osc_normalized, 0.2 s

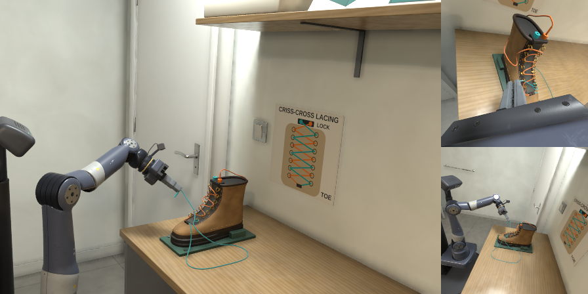R 496 87 172, 67 -48 -57, -12 -83 54, 3. Base. Camera -205 -1167 642, 56 80 -21, 83 -56 6

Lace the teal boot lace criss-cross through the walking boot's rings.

[0.006, -0.059, 0.092, -0.074, 0.170, 0.384, 0.99, 0.000, 0.000, 0.000]
